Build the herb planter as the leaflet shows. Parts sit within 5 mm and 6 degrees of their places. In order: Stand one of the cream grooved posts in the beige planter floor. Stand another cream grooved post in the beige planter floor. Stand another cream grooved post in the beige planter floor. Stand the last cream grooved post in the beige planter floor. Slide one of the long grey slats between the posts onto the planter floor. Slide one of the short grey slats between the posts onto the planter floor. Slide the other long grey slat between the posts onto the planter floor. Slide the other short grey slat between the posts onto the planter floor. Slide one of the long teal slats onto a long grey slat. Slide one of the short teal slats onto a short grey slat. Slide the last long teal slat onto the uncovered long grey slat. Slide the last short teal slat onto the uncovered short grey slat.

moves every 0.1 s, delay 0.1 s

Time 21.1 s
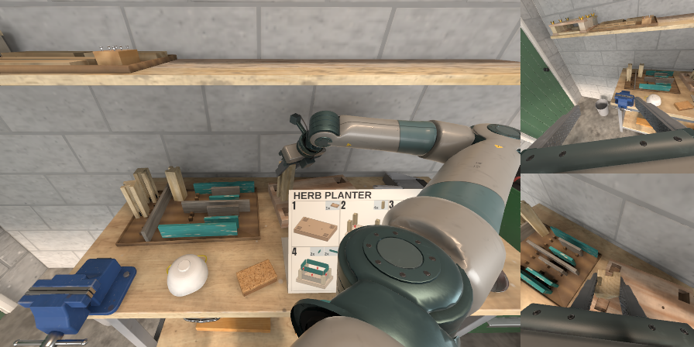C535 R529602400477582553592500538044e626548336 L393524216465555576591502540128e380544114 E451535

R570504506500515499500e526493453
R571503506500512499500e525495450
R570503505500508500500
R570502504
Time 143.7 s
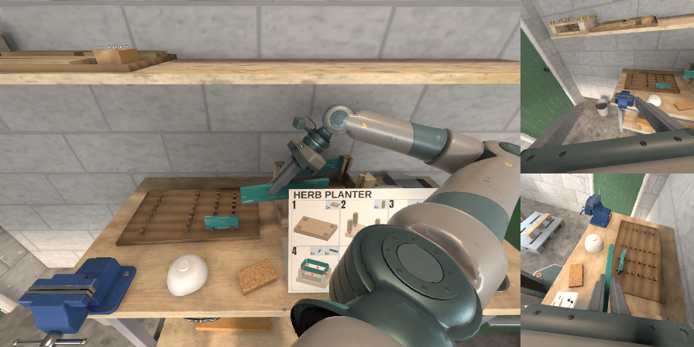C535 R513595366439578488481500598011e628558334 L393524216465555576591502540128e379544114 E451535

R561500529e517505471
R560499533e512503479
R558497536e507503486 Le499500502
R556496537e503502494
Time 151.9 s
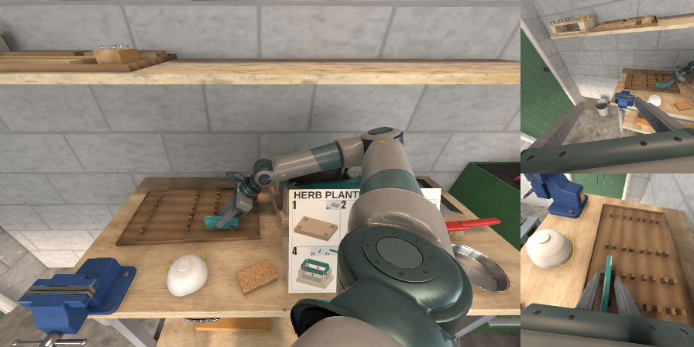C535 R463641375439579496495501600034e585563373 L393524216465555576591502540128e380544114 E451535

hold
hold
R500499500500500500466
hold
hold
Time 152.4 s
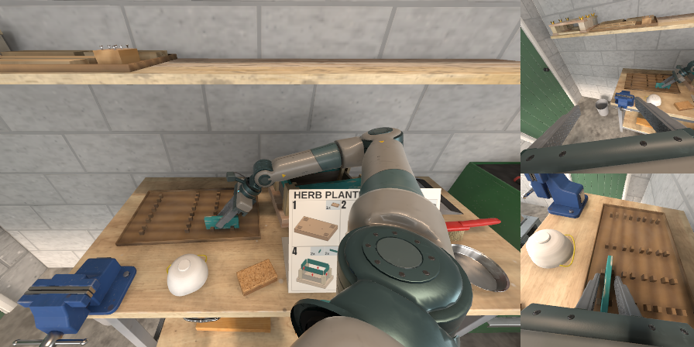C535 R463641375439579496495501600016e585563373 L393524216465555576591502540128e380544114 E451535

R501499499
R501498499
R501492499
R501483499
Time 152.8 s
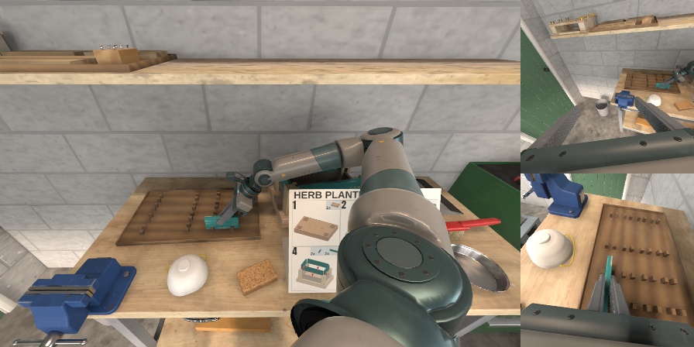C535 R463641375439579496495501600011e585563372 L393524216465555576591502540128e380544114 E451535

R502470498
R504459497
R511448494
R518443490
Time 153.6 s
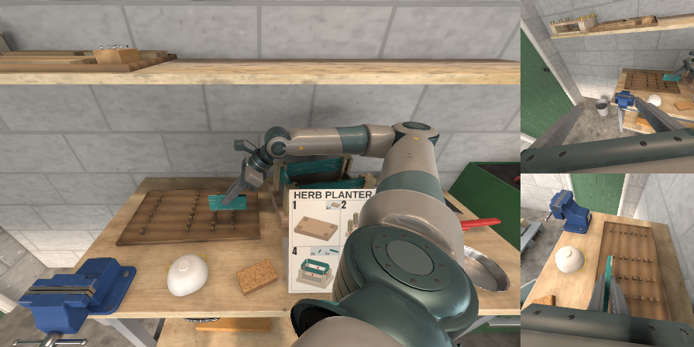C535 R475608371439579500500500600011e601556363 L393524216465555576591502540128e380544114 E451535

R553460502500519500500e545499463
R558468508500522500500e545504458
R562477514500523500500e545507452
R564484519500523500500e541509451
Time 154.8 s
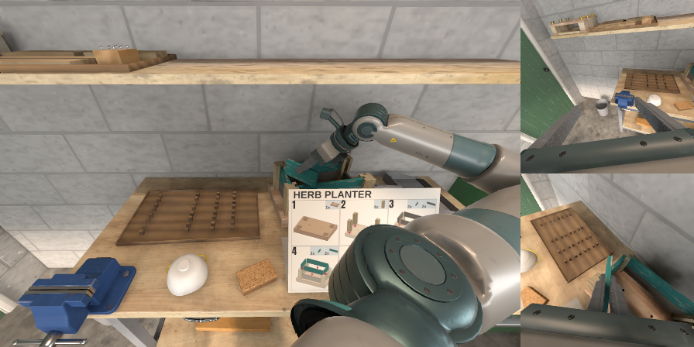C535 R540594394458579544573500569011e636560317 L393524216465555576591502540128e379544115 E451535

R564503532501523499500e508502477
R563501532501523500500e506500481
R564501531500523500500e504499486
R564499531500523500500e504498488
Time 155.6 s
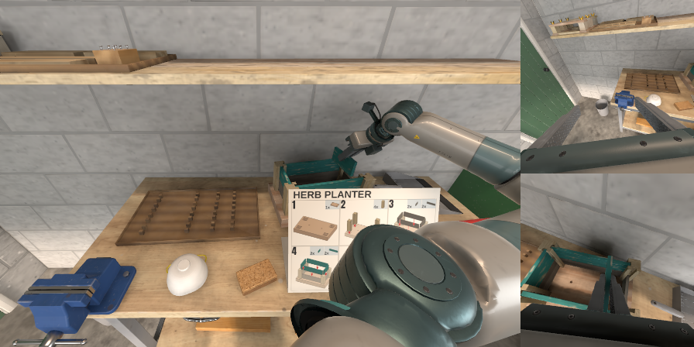C535 R585595416486579560597500523011e640561307 L393524216465555576592502540128e380544114 E451535

R545497519e501500497
R533500513e501500497
R518505507501501499500e500502499
R508509502
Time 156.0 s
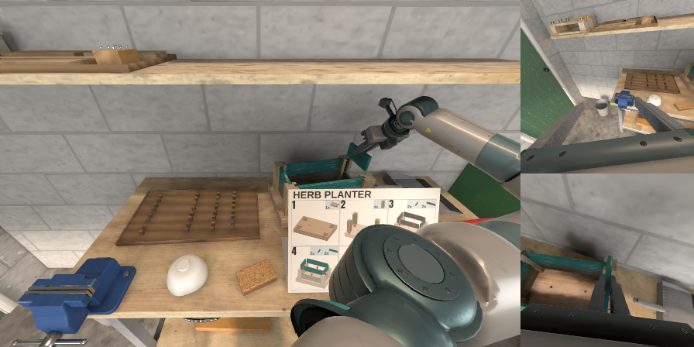C535 R598595422488579560598500519011e640561306 L393524216465555576591502540128e380544114 E451535

R501507500
hold
hold
hold
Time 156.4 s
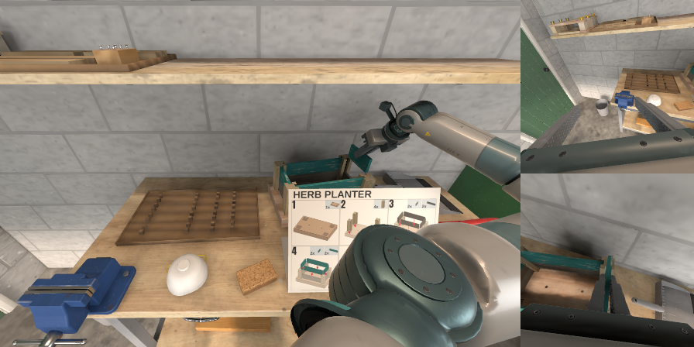C535 R598597422489579561598499518011e640561306 L393524216465555576591502540128e379544114 E451535

hold
hold
R500499500
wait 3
R499501500
R499503500500499501500
R499506500
R500508499
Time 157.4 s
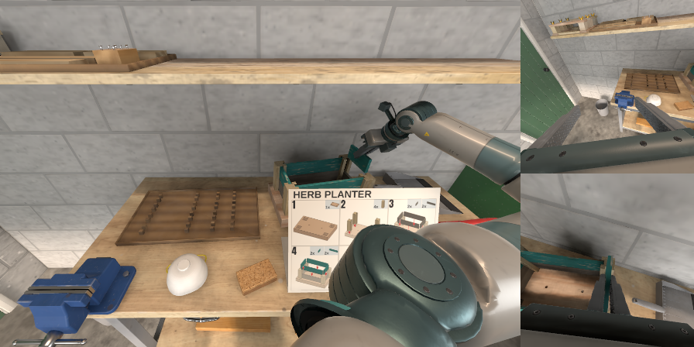C535 R598598423489579561598500519011e640562306 L393524216465555576591502540128e380544114 E451535

R500513499500500500500
R500518499
R499524499
R499527499e500510497
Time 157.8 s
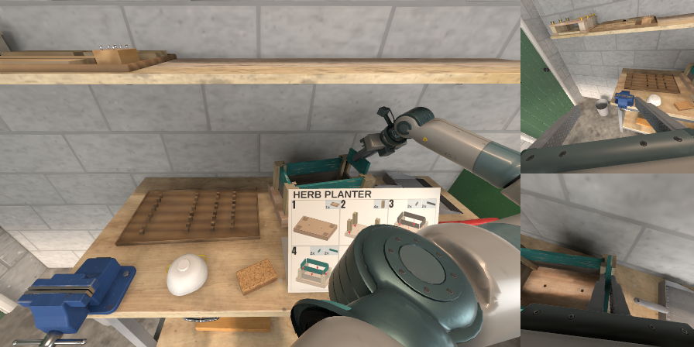C535 R598603423488579561598500519011e640563305 L393524216465555576591502540128e380544114 E451535

R500527499
R501524499
R501519499
R500513499
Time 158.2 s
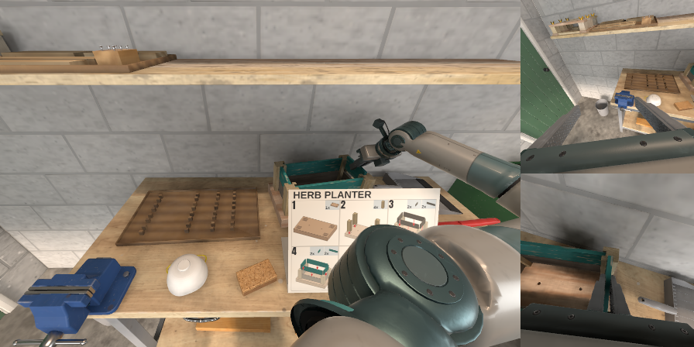C535 R598613423488579561598500519011e640566304 L393524216465555576591502540128e380544114 E451535

hold
R500502499
hold
hold
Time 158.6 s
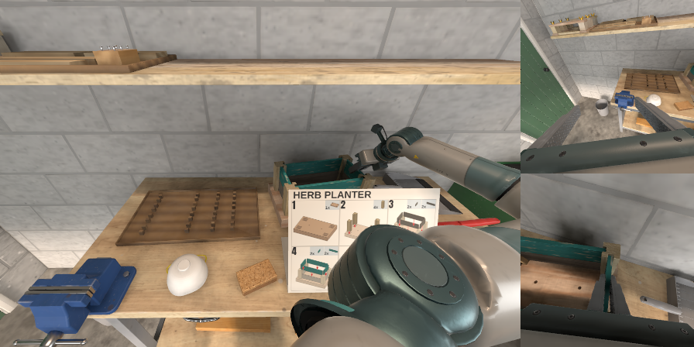C535 R598616423488579561598500519011e640566304 L393524216465555576591502540128e380544114 E451535

R500501499500500500539
hold
hold
R500499500
hold
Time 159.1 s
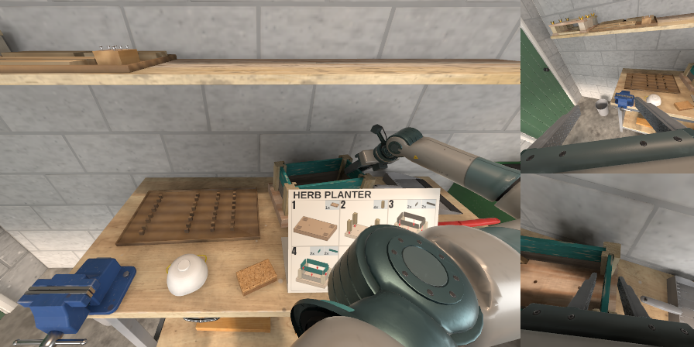C535 R598616423488579560598500519050e640566304 L393524216465555576591502540128e380544114 E451535

hold
R500495499
R500488499
R500479499
R500469499e500495502
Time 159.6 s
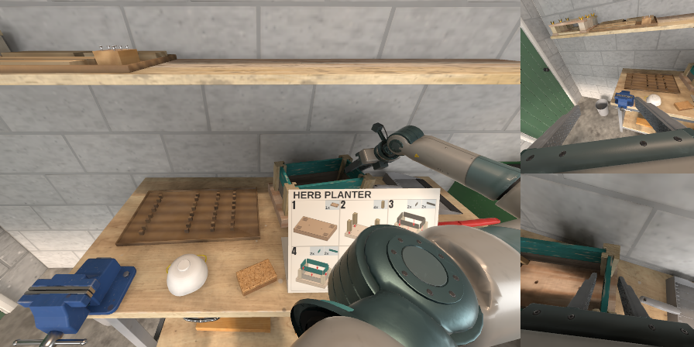C535 R598613422488579560598500519050e640565304 L393524216465555576591502540128e380544114 E451535

R505462497
R514460491
R526465483
R538475475e507497469
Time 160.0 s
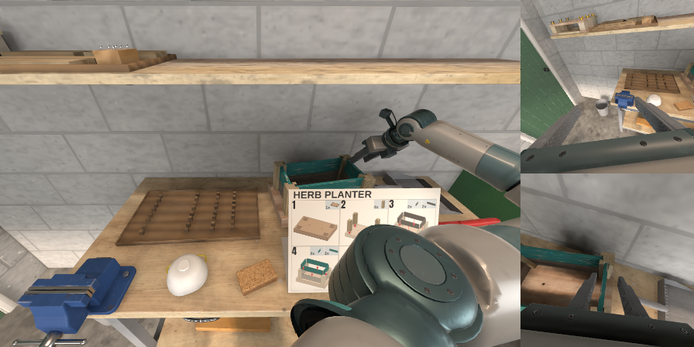C535 R602600420488579560598500519050e641562302 L393524216465555576591502540128e380544114 E451535

R546488469e507506461
R552502465e506511456
R553510463e504514455
R554514463e502514456
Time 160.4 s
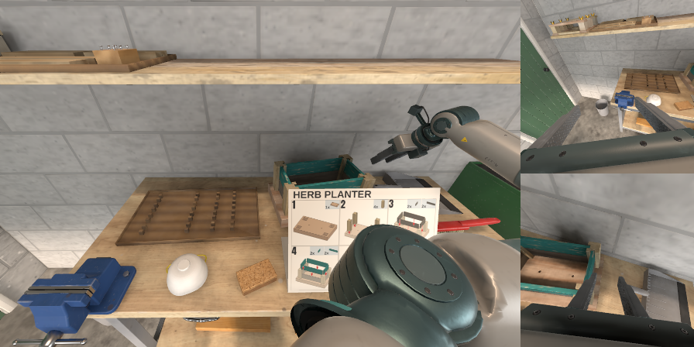C535 R620598409488579561598500519050e643565287 L393524216465555576591502540128e379544114 E451535

R550511465e501510459
R545507469e500507467
R534502475e499505476
R524498483
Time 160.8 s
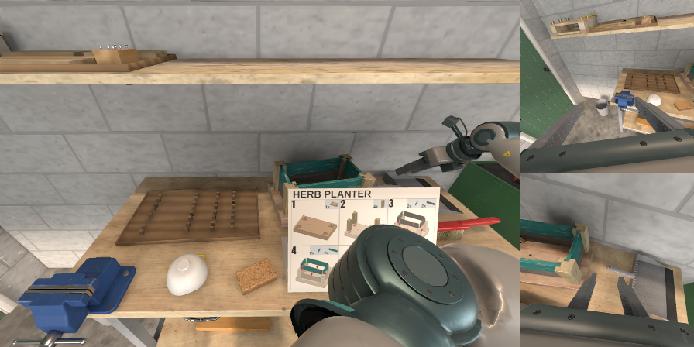C535 R636601397488579561598500519050e643568274 L393523216465555576591502540128e379544115 E451535

R514498490
hold
hold
hold
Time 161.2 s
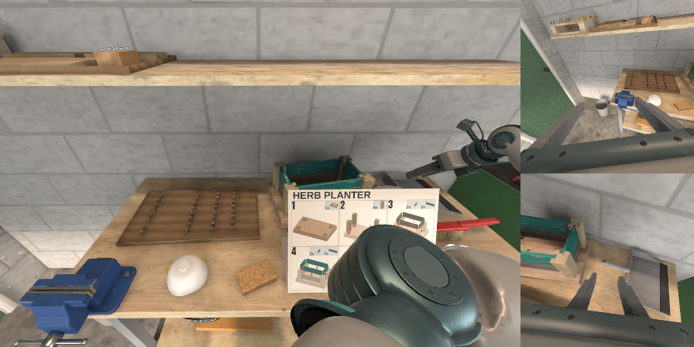C535 R640602395488579561598500519050e643569272 L393524216465555576591502540128e380544114 E451535

hold
hold
R499499501
hold
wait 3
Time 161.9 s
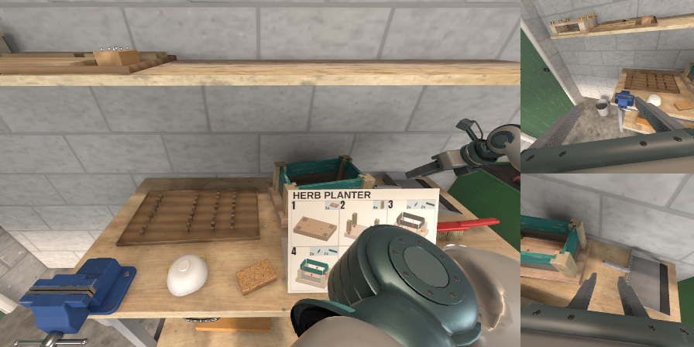C535 R640602395488579561598500519050e643569272 L393524216465555576591502540128e380544114 E451535

hold
hold
hold
hold
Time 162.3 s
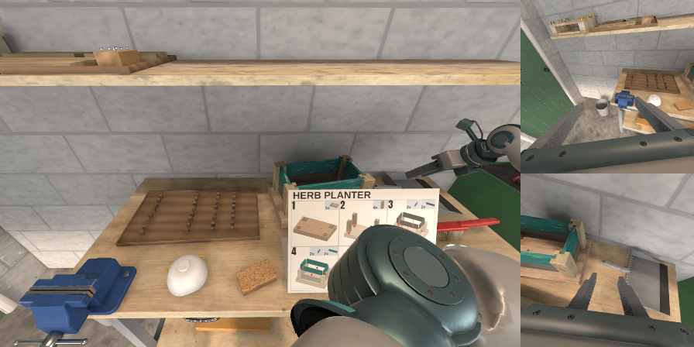C535 R640602395488579561598500519050e643569272 L393524216465555576591502540128e380544114 E451535

hold
hold
hold
hold
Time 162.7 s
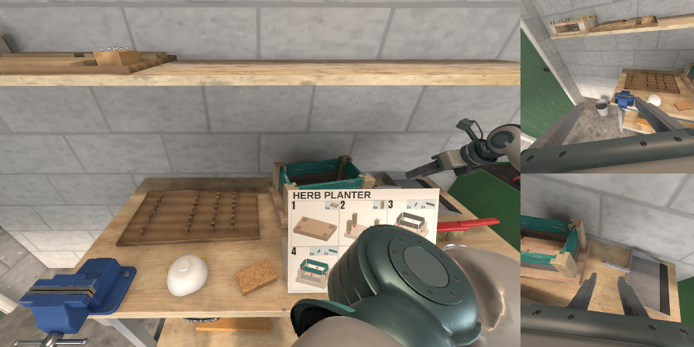C535 R640602395488579561598500519050e643569272 L393524216465555576591502540128e380544114 E451535

done
